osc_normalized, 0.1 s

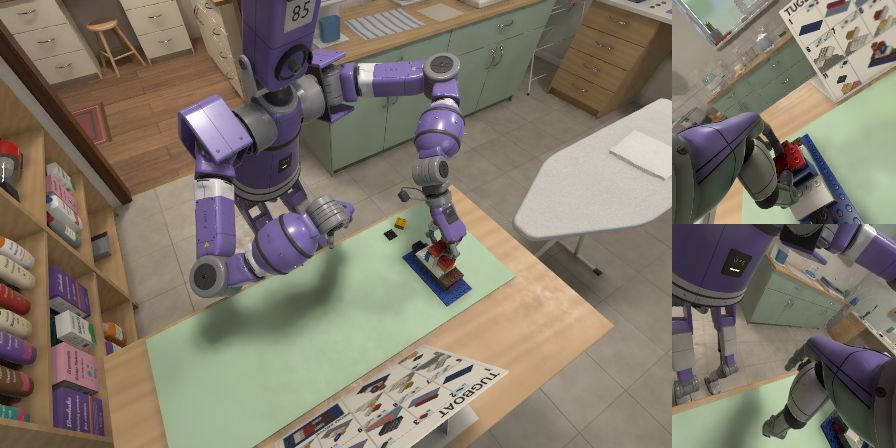R 331 -59 1002, 0 0 -100, -47 88 0, 53, tips 15 0 124, 15 94 126, 7 43 74, -10 40 66. L 562 104 979, 0 0 -100, -98 20 0, 16, tips 17 -25 107, 18 -67 108, 6 -45 63, -10 -43 55. Base. Camera 733 -429 1729, -45 42 -79, 71 71 -3

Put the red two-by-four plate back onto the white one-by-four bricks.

[0.000, 0.000, 0.000, 0.000, 0.000, 0.000, -0.11, 0.000, 0.000, 0.000, 0.000, 0.000, 0.000, 0.000, 0.000, 0.000, 0.000, 0.000, 0.000, -0.006, 0.003, -0.016, 0.000, 0.000, -0.014, 0.98, 0.000, 0.000, 0.000, 0.000, 0.000, 0.000, 0.000, 0.000, 0.000, 0.000, 0.000, 0.000, 0.000, 0.000, 0.000]
